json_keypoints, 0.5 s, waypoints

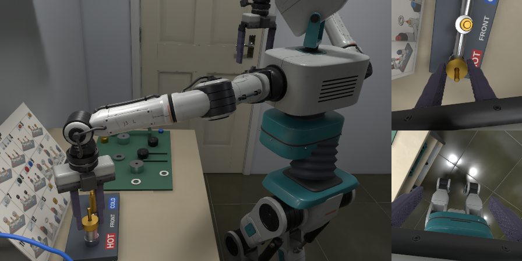R 302 39 361, 0 0 -100, 0 -100 0, 128. L -11 775 91, 0 0 -100, -3 -100 0, 40. Base. Camera -692 910 685, 76 -48 -45, -51 -86 6
{"right": {"points": [302.0, 38.9, 481.4, 302.0, 113.2, 361.6, 302.0, -34.8, 361.2]}, "left": {"points": [-11.6, 775.5, 211.3, -12.4, 745.2, 91.4, -10.5, 805.5, 91.3]}, "base": [0.0, 0.0, 0.000]}

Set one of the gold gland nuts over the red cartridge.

{"right": {"points": [302.0, 39.9, 481.5, 302.0, 114.0, 361.6, 302.0, -34.0, 361.4]}, "left": {"points": [-10.8, 775.8, 209.2, -33.5, 764.2, 89.2, 11.5, 787.2, 89.2]}, "base": [0.0, 0.1, 0.000]}
